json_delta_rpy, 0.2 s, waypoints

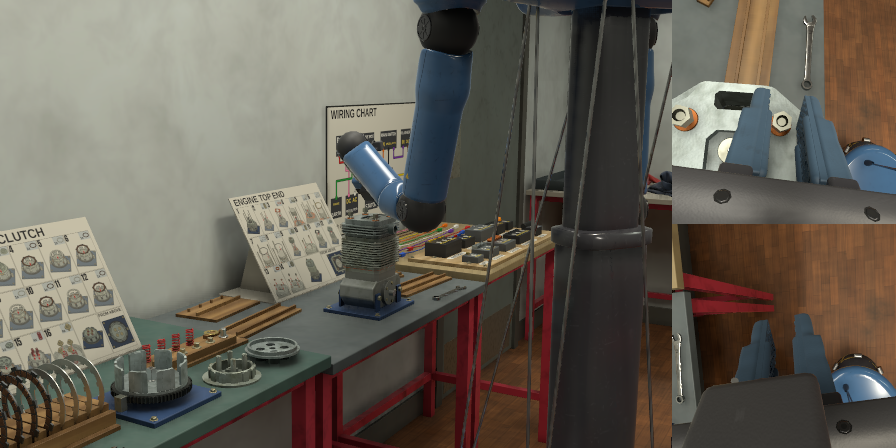R 365 -390 1063, 44 -26 -86, -74 -65 -18, 17. L 543 98 1038, 35 -62 -71, -87 -49 0, 22. Base. Camera -1344 1064 1349, 90 -39 -17, -40 -92 0

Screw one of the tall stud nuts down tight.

{"right": {"position": {"x": 7.9, "y": 2.5, "z": -4.7}, "rotation": {"roll": -1.0, "pitch": 1.3, "yaw": 4.2}, "grip": 0.22}, "left": {"position": {"x": -2.2, "y": 4.8, "z": 11.9}, "rotation": {"roll": 1.8, "pitch": -0.3, "yaw": 1.7}}, "base": {"forward": 0.1, "left": 0.0, "turn_left": 0.0}}
